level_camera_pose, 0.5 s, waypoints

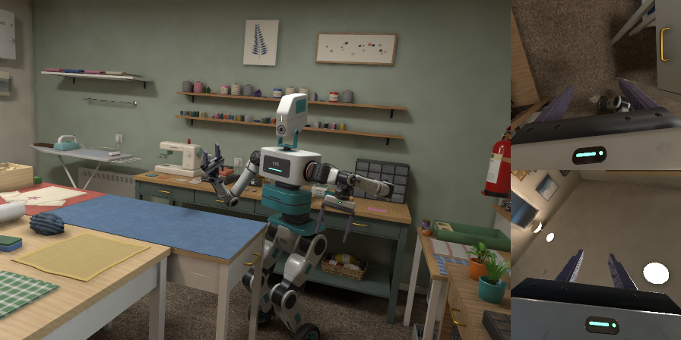R -203 224 1788, 1 -66 -75, 71 -52 47, 60. L 370 526 1503, -19 98 -11, -93 -14 34, 110. Base. Camera 724, 1 17 98, 100 -8 0
R449556697501434425571448547060 L593631626481598489407486534110 B500500500

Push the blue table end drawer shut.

done
